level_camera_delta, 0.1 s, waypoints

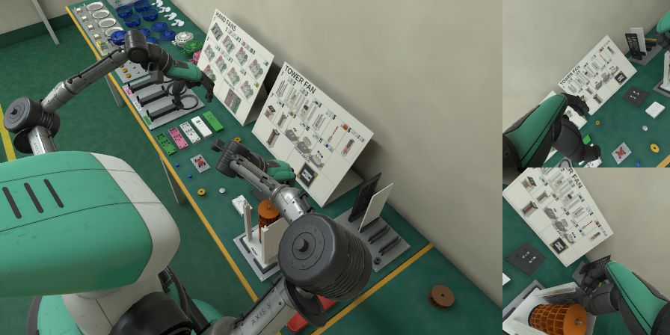R 42 747 496, 15 97 -19, 78 0 62, 3, tips 16 38 125, 23 56 125, 6 55 126, -9 40 59, -21 40 54. L -185 650 753, 0 100 0, -92 0 -39, 66, tips 15 -6 124, 24 -87 125, 6 -87 125, -10 -40 66, -21 -39 60. Base. Camera 985, -3 79 61, 100 4 0

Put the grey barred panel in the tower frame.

R507478501501500500509t500495500i500506500m500506500r500500501l500500501 L500500500500500500501t500501500i500500500m500500500l500499499 B500501500
